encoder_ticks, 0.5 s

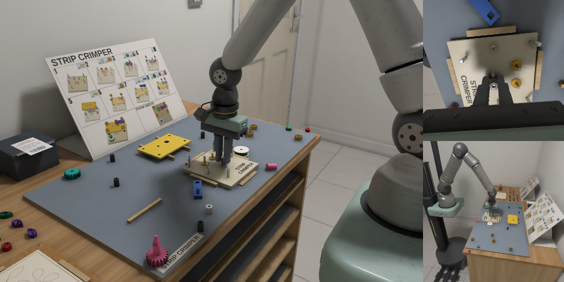R joints 22 31 20 120 -20 32 -77, 473 -36 44, 0 0 -100, 100 0 0, 14. Torso joints 496. Base. Camera 23 670 486, 51 -74 -43, -82 -57 1
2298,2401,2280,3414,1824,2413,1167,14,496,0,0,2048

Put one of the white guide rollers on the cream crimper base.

2295,2407,2276,3416,1820,2406,1171,29,496,0,0,2048
